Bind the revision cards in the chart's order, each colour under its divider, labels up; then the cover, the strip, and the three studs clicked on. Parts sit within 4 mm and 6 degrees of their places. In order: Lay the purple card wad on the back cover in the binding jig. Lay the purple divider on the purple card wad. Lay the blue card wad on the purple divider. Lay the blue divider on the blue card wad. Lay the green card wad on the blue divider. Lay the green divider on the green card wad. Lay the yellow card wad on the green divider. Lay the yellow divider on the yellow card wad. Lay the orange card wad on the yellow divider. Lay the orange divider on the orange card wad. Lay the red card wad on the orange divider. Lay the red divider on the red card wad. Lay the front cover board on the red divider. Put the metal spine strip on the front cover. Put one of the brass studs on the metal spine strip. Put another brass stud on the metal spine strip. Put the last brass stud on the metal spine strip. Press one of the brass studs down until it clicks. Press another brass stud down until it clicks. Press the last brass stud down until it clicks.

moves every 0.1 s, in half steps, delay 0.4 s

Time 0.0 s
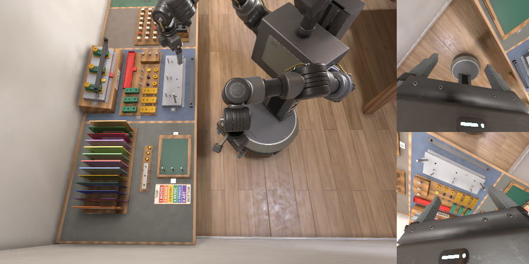C567 R463704426500600500559500419110e505642473 L521710322500600500441500581110e578652351

hold
R500496500 L500496500
R500486500e500486500 L500486500e500486500
R500470500e500470500 L500470500e502470499
R501454502e500456500 L501454502e500456500
R503442500e506450492 L501442502e495452510
R500442500e506448492 L500442500e495450510
R500446500e505448496 L500444500e497450505
R500452500e498450501 L502450499e500450500
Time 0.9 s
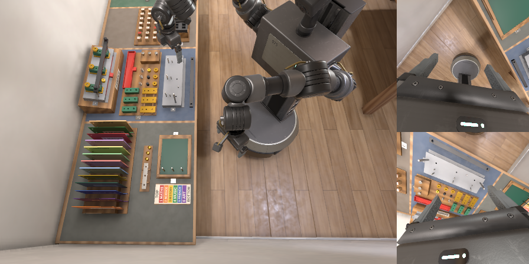C567 R463700426500600500559500419110e506639473 L521706322500600500441500581110e578649351

R500450500e500452500 L500450500e500450500
R500452500e498452501 L500452500e502452499
R500452500e500452500 L500452500e500452500
R500454500e498452501 L500454500e502452499
R500452500e500452500 L500452500e500452500
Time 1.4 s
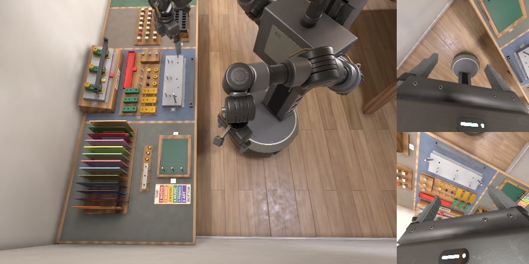C567 R463687426500600500559500419110e507627472 L521693322500600500441500581110e577638353

R500452500e498452501 L500454500e502452499
R500460500e492456507 L500460500e503454492
R501474502e492468509 L500474500e505466488
Re494484508 Le504484489
R500498500
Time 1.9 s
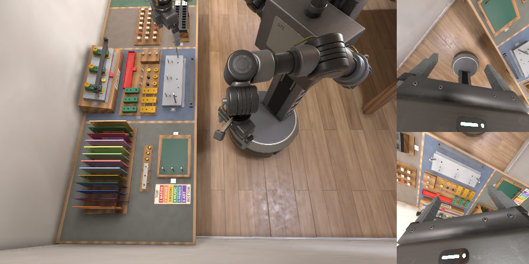C567 R463674426500600500559500419110e506613472 L521680322500600500441500581110e577624352

hold
hold
hold
R512502490493496492500 L498498504497506500500
R526506475484490482500e484508519 L495498510493514501500e511488504
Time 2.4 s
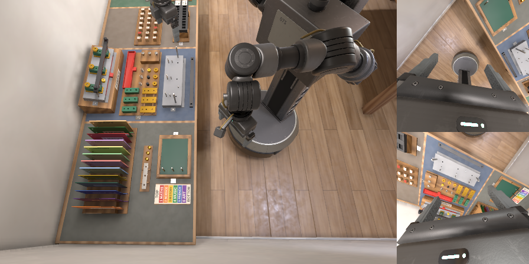C567 R463671426500600500559500419110e505609474 L521677322501600500441500581110e578619351

R549516453470480465500e460524537 L486498520489528502500e516480507
R570522440460472453500e436548555 L479496531485538505500
R588522440450460445500e412574573 L471492546484546506500
R594520453446454446500e406596586 L466492556481548508500
R591520483441446461500 L462492569481552511500
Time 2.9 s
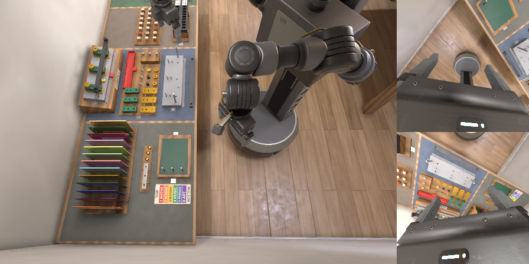C567 R466672423507600494562491422110e504610475 L520677323500600497446502584110e578619351

R584526512435444482500 L463494582480556517500
R574536537433444511500 L466492590482554518500
R561548550434450533500 L473494589483550517500
R546558550437456552500e500566626 L477500581485544516500
R529562543443460562500 L480506572486542515500
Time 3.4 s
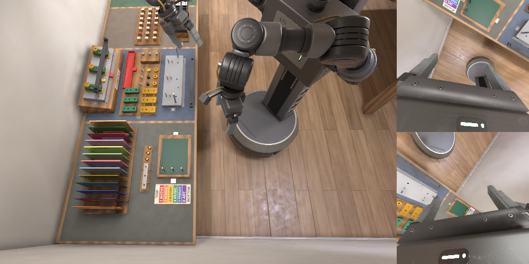C567 R489678413552578465572438469110e482632498 L512676338488598483487515598110e585612353

R507558536451460569500 L484510564486538512500
R485556531460460574500 L489514557485536510500
R463552527470462579500 L492516552485532510500e506490513
R449548523478462579500 L493516551487530509500
R440542520487460580500 L498516549487528506500
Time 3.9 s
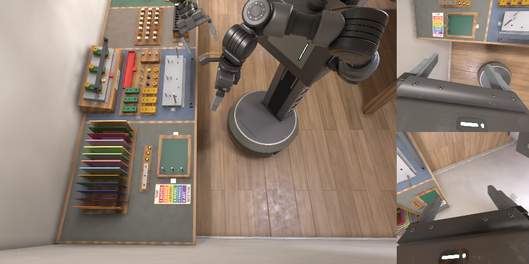C567 R498691424537575445593472525110e481648526 L506676357468592478520529594110e589608354

R433538518494458582500e506502513 L499518551488528505500
R428534514501458584500 L502520551490526506500
R428530512505456583500 L503520553490526506500
R428526509511456580500 L509518553491524505500
R426524506514456580500 L510520557491524505500
